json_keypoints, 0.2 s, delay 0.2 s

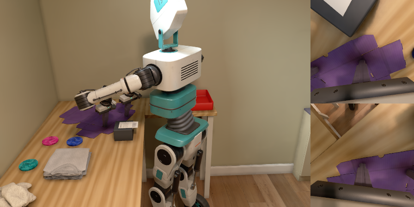R 448 -13 18, 26 -2 -96, 8 100 0, 0. L 462 176 18, 25 -3 -97, 8 100 -1, 0. Base. Camera -810 1212 873, 58 -71 -41, -79 -62 -4
{"right": {"points": [416.5, -10.5, 133.5, 447.1, -22.6, 17.7, 448.8, -2.7, 17.8]}, "left": {"points": [432.0, 179.4, 133.7, 463.2, 185.9, 17.6, 461.6, 166.0, 17.8]}, "base": [0.0, 0.0, 0.000]}

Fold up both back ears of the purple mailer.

{"right": {"points": [419.7, -15.4, 148.6, 446.4, -28.0, 31.8, 448.2, -7.8, 31.8]}, "left": {"points": [437.8, 185.2, 149.0, 466.6, 192.0, 32.3, 464.8, 172.1, 32.4]}}
